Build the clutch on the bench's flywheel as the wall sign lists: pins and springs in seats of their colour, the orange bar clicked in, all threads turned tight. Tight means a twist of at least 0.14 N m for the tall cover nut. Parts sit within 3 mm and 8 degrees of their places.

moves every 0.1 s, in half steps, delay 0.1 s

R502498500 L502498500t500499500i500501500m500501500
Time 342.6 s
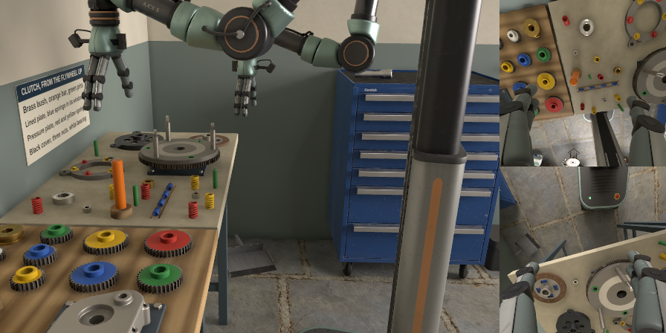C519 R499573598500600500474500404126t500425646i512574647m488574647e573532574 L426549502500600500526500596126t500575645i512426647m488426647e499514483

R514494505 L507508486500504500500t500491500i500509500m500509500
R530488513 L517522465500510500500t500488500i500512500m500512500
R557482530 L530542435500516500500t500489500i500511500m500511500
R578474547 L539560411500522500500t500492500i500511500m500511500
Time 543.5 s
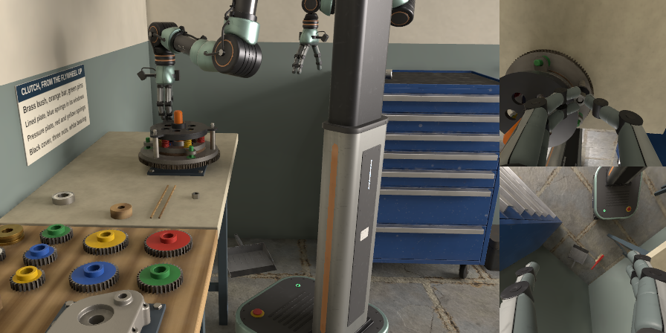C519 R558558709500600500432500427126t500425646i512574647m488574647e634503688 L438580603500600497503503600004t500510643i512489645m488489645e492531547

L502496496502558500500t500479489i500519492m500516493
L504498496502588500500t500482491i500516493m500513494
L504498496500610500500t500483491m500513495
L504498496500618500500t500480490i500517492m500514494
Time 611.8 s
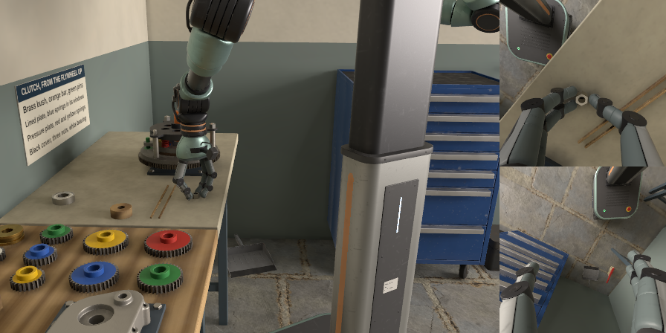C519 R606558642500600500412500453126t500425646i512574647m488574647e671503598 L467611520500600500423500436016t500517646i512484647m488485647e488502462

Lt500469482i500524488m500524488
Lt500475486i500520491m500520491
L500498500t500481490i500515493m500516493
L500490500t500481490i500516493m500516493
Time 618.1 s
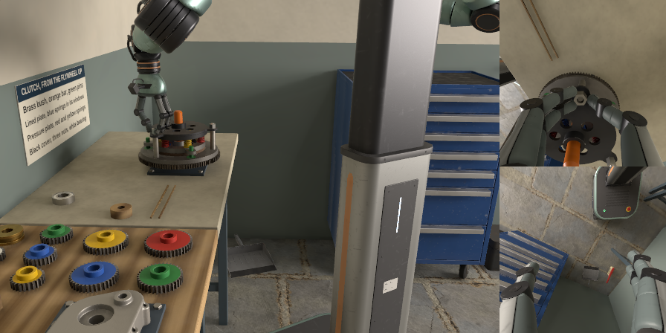C519 R605558642500600500412500453126t500425646i512574647m488574647e671503598 L436580560503600499407503536015t500516644i512483646m488484646e460508487

L502498494500386500500t500503501i500498501m500498501
L502498494500384500500t500503501
L504498496500380500500t500503501
L504498496500384500500i500499500m500498500
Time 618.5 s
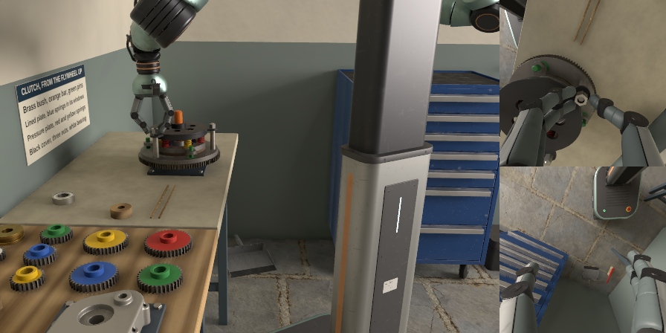C519 R605558642500600500412500453126t500425646i512574647m488574647e671503598 L436580559503600502411503455019t500518645i512482646m488482646e459505485

L504498496500384500500
L504498496500384500500m500499500
L504498498500382500500
L504498498500382500500
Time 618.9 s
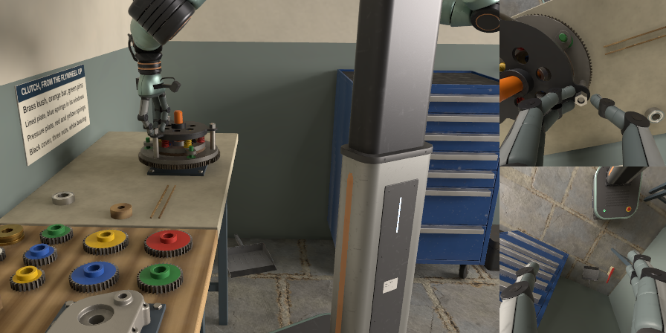C519 R605558642500600500412500453126t500425646i512574647m488574647e671503598 L436580559501600503472503404022t500520645i512481646m488481646e458504483

L506500500500384500500
L506500500500382500500
L504498500500384500500
L502498500500382500500
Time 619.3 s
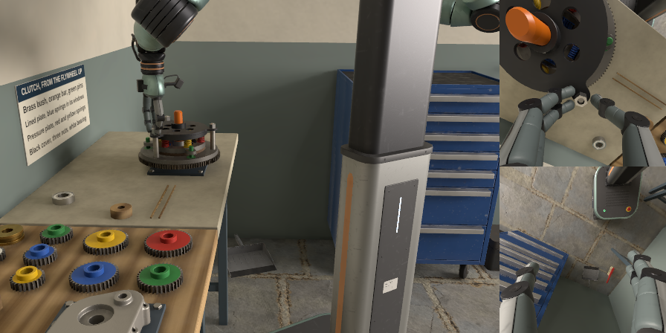C519 R605558642500600500412500453126t500425646i512574647m488574647e671503598 L437580559498600502553503416022t500520645i512481646m488481647e460506483

L502498502500382500500
L502498502500376500500
L502498504500376500500
L500500502500378500500
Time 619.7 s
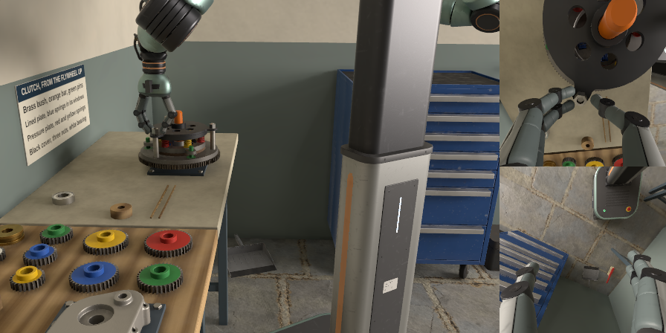C519 R605558642500600500412500453126t500425646i512574647m488574647e671503598 L437580560497600500599503485022t500520645i512481646m488481647e462508484

L500500502500376502500
L500498500500386500500t500496500i500505500m500505500
L500498500500412500500
L498498500500440500500t500496500m500505500
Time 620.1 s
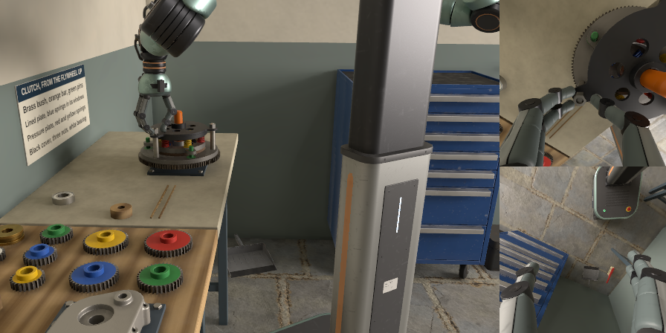C519 R605558642500600500412500453126t500425646i512574647m488574647e671503598 L437580560498600498575503566021t500519645i512482646m488481647e463510486

L500498500500470500500t500496500i500505500m500505500
L502498498500496500500t500498500i500501500m500501500
L502498498500524500500t500489495i500509496m500510495
L502498498500554500500t500480489i500516492m500518491
